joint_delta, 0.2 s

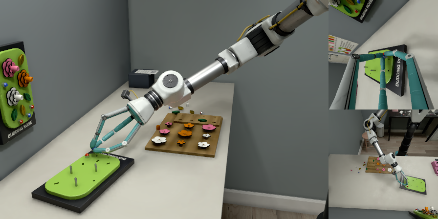R joints 41 48 -75 82 -70 7 -53, 660 -93 837, 64 59 -50, -37 -34 -86, 7, tips 0 -7 197, 11 4 199, -10 4 199. Torso joints 424. Base. Camera 243 655 1260, 25 -90 -35, -96 -27 -1

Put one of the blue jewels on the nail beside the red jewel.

R484498513500503499486493t500501500i491498497m509499497 B500500500
